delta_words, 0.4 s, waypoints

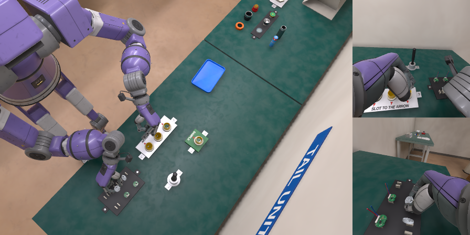R -194 1107 132, 30 90 -32, -70 -3 -71, 11, tips 16 27 124, 15 64 125, 6 43 68, -10 41 60. L -83 991 316, -29 78 -55, -88 0 48, 0, tips 21 -44 81, 17 -48 124, 6 -43 75, -10 -40 66. Base. Camera 1128, 4 93 37, 100 -5 0

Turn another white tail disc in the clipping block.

R right 1 up 12 tipright 1 close 11t499504499i500496499m501500500r500500500 L right 0t500500500i500500500m500501500r500500500 B500500500
